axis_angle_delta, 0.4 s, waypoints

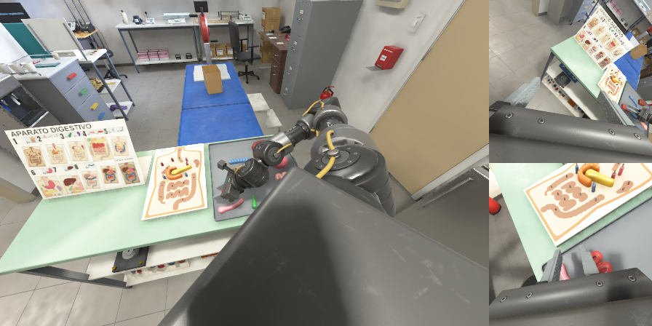R 400 -257 921, 57 33 -75, 50 -87 0, 33. L 375 432 1214, 72 -30 -63, -14 -95 29, 110. Base. Head -50 49. Camera 100 -60 1488, 42 -51 -75, -77 -64 0

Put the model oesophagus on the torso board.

right position: -5.0 -0.2 -0.5; rotation: 0.18 -0.19 0.97 27.7
left position: 0.0 0.0 0.0
base: 0.0 0.0 0.0
